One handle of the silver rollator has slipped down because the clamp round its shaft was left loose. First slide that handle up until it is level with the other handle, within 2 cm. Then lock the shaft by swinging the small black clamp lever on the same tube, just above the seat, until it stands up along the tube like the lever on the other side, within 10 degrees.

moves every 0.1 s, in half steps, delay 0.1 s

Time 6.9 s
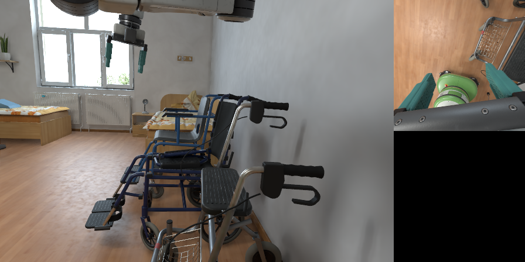C511 R437486447485599505589511544094e520441410

hold
R508502496502504501500
R522506494502510501500
R538512488504520501500
R551518485506526502500
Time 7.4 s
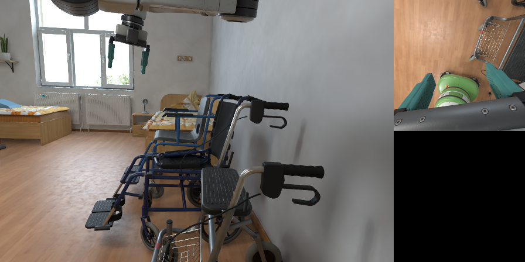C511 R440487446485599507591511539094e521442407

R563522481507532500500
R569524481509534501500
R571526477508536503500
R572526478508536503500
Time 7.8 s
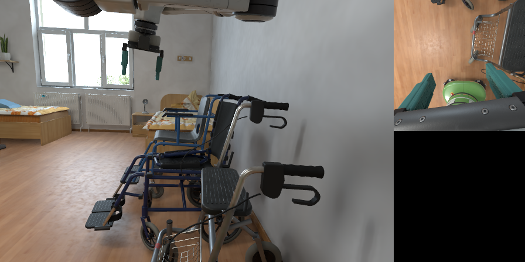C511 R453492442486598517598511518094e528446390

R572524478509536501500
R572524478509536501500
R574524477507538500500
R575526478507538500500
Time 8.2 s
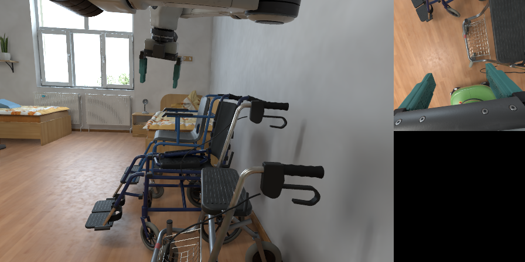C511 R469497438490596526599513491094e531453366

R575526478509536501500
R574524477509536501500
R574524477508536503500
R572524478508536503500
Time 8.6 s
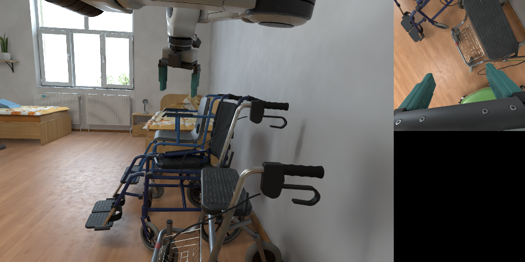C511 R485503433497594533593515466094e527460345

R575526478509536501500
R575524478507536500500
R574524477507536500500
R574524477509536501500
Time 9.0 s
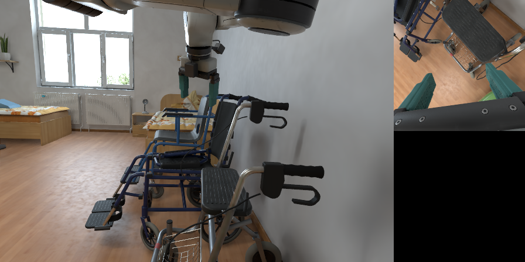C511 R501508428505592538580519444094e521467328

R575524475509538501500
R575524475509538501500
R575526475508536503500e467534467
R575526475508536503500e469536475
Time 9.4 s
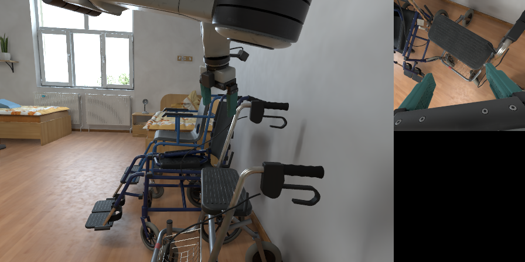C511 R517514423515590542562525425094e513473318

R575524475509536501500
R575524475507536500500
R566522477507532500500
R555518483507526500500
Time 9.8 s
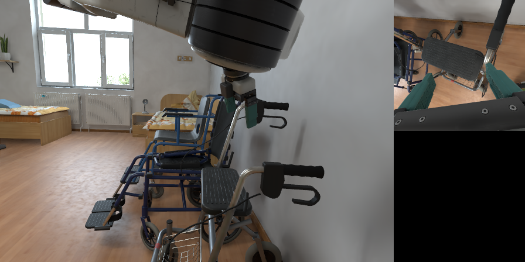C511 R533519418524588542540530413094e507480313

R552516483504526501500
R561520480504530501500
R569524476506534502500
R572526473506536502500
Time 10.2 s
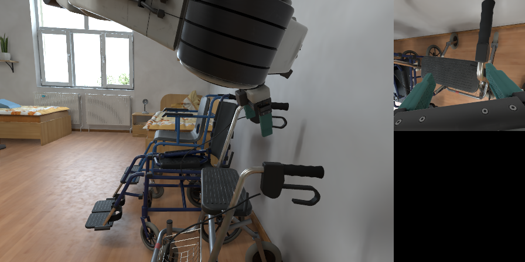C511 R545523413532586540521534408094e504483311

R564522477502530501500
R550518482498524499500
R530512490498516499500
hold
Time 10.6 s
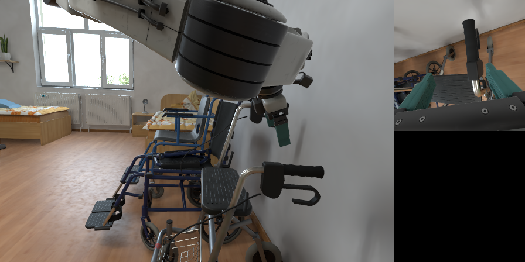C511 R558528409539586533500536407094e504487313

hold
hold
R500500500
R503504500497500500477
R510518500492500501500
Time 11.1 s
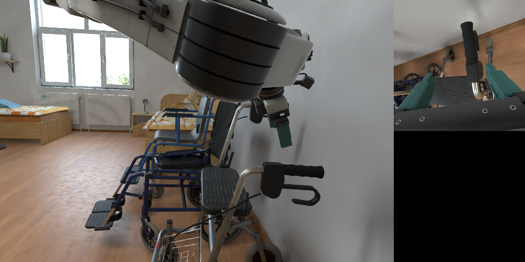C511 R558529409539586532500535406094e504487313

R518536499484502501500
R527554497477504501500
R534568497476504500500
R538578503480502500500
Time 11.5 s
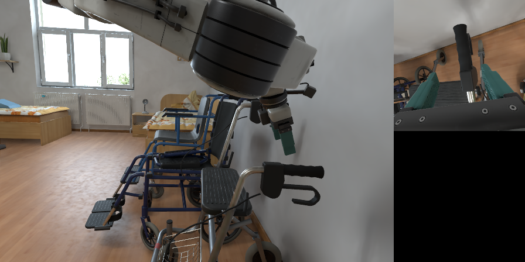C511 R563538408539590521498523403075e508486318

R536578504486502499500
R533574509
R529566508498500499460
R523554506500498500460
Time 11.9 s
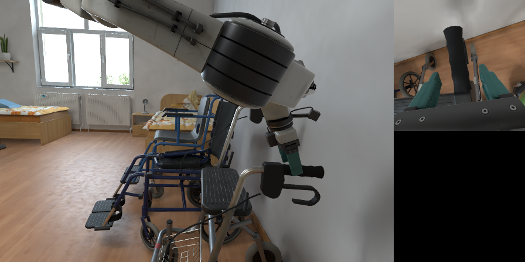C511 R571554410539591512497515401071e512489327

R516536505500500500460
R508516503
R502504501501500498460
R500500500501500498460
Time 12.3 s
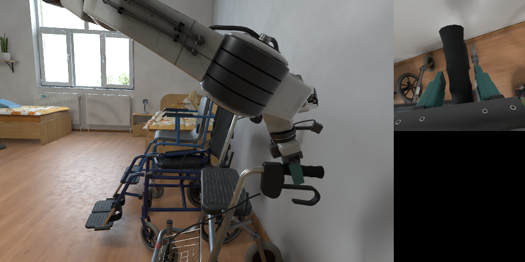C511 R573561411539591512497515401050e512493331

R500500500500500500460
R499498502500500500463
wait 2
R504482501
R509462501
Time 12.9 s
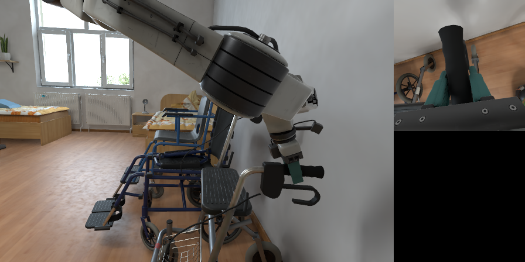C511 R573561410540591512497515401037e512493331

R517434500
R522418501
R522404501
R522402501
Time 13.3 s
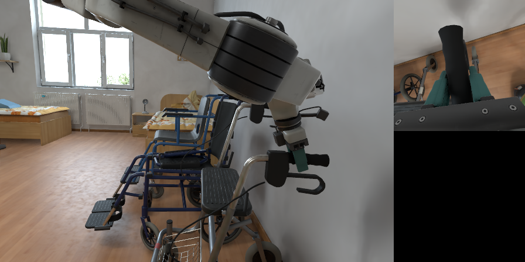C511 R576549410539591512497515401037e514488330

R522404501
R520406500
R520410500
R517418500
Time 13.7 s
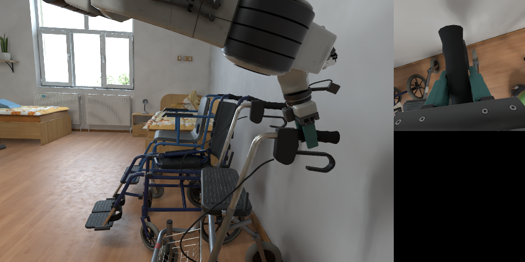C511 R581532410540591512497515401037e518479330

R512434501
R509450501
R504468501
hold
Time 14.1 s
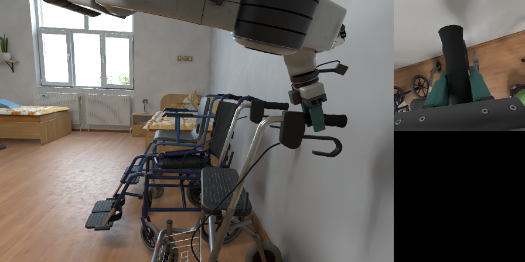C511 R584522410540591512497515401037e520472330

hold
hold
R498490499
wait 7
R500500500500500500519
hold
hold
hold
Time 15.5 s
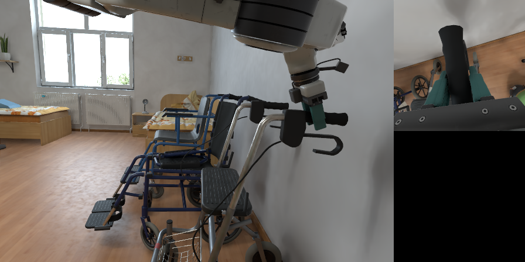C511 R584521410540591512497515401039e520471330

hold
R498502499
R497496498500500500538
R490480497
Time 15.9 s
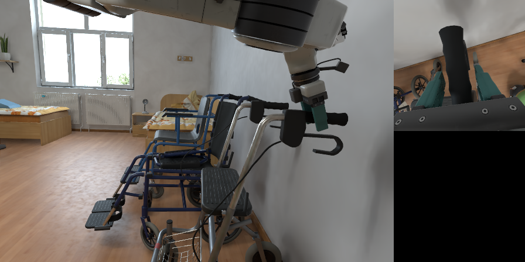C511 R584521410540591512497515401056e520471330

R480460498
R466440495
R451432496500500497500
R426448506497500493500
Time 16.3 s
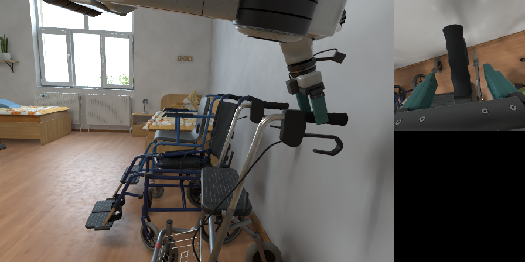C511 R578511409540591512497515401094e520466327

R408472517497502488500
R400492526496502485500
R397502529496502485500
R398506532496502485500
